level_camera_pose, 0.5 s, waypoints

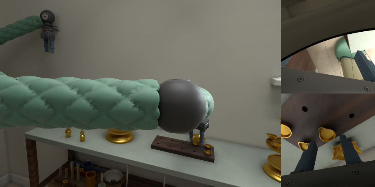R 305 435 887, 19 96 20, -72 0 69, 45. L -598 69 1303, 0 100 0, 66 0 -75, 110. Base. Camera 500, 1 24 97, 100 -6 0
R576609472519596520428500569045 L351517576500600500566500425110 B500500500

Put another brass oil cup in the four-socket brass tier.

R576615472
